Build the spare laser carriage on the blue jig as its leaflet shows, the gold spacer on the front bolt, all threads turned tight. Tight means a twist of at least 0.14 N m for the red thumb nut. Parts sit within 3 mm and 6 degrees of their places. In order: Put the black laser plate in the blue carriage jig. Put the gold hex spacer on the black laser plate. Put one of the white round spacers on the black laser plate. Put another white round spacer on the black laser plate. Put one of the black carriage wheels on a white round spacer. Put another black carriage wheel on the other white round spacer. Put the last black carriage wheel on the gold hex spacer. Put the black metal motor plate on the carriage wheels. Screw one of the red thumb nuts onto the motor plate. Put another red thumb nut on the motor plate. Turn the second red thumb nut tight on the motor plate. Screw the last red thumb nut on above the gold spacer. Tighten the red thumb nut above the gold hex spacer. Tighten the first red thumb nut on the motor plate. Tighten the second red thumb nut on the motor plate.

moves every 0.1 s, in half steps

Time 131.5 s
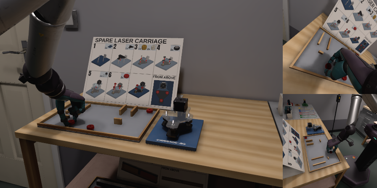C519 R434591448500600500546500589012t515528624i515565626m507544574r490540566l479539560e464481369

Rt500501500i500496499
Rt501506498i501493497m500500498r500500498l500500498
Rt501511497i501490496m500500497r500500497l501500497
Rt501512497m500500497r500500497
Ri502490497m500500497r500500497l501501497
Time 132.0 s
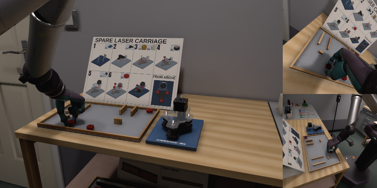C519 R434591448500600500546500589010t515528624i515563625m507544572r490540563l479539557e464481369

Rm500500497r500500497
Rm500500497r500500497l500500498
R501496498m500500497r500500497l500500498
R501490498
R501478498t501507498i500493498m500500497r500501497l500501498
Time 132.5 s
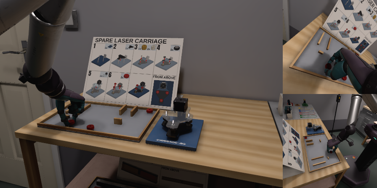C519 R435591448500600500546500589010t515528624i516563625m507544567r490540559l479540554e464481369

R499462497t501504499i500496499m500500497r500501498
R499454497m500500499r500502500e489468480
R498456499l500500501
R499466497t500505499m500500501
hold
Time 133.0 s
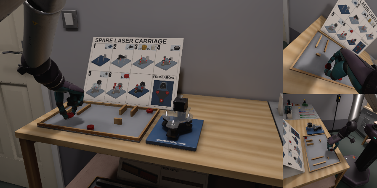C519 R434584448500600500546500589011t516528624i515564625m507544565r490542558l478541553e462475366

hold
R499496497
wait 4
R501498498
hold
hold
R516482494503502499500
R533466491507506497500
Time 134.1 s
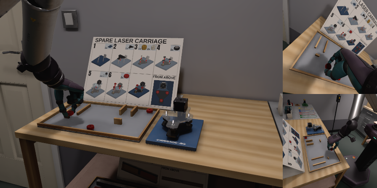C519 R435582448500600500546500589011t516528624i515564625m507544566r490542559l478541553e462474364

R563448483512512496500
R588438478518518495500e502464423
R611440472521524495500e506472417
R622446470520528492500e510480419
R631456469517532492500e510488429
